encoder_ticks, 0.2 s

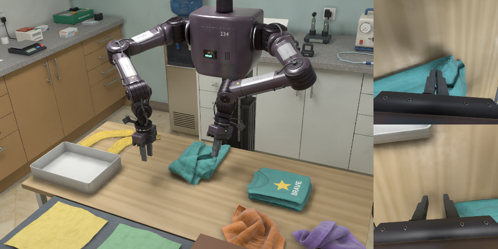R joints 83 32 -101 83 -75 -4 52, 518 -159 97, 0 0 -100, -100 2 0, 32. L joints 83 36 -114 123 -58 -40 63, 381 84 83, 35 -11 -93, 90 -26 36, 3. Torso joints 811. Base. Camera 1674 653 985, -78 -42 -47, -45 89 -5
2993,2413,904,2994,1195,1999,2641,32,2988,2463,749,3452,1388,1593,2762,3,811,0,0,2048

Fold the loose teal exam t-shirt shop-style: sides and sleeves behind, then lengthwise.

2993,2413,904,2994,1195,1999,2641,32,2979,2481,728,3495,1416,1543,2727,3,812,0,0,2048
